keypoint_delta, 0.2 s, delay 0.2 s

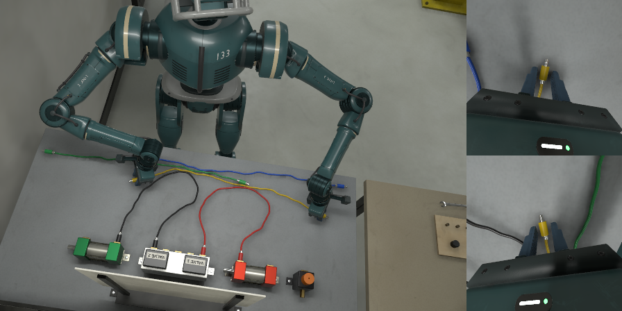R -211 1329 518, -32 94 -10, -31 0 95, 27. L 459 1329 407, 31 94 -16, -46 0 -89, 27. Base. Camera 1343, 9 90 42, 99 -10 0

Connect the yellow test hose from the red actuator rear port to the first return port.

R499502500492500525508500474 L500501500512500524488500476
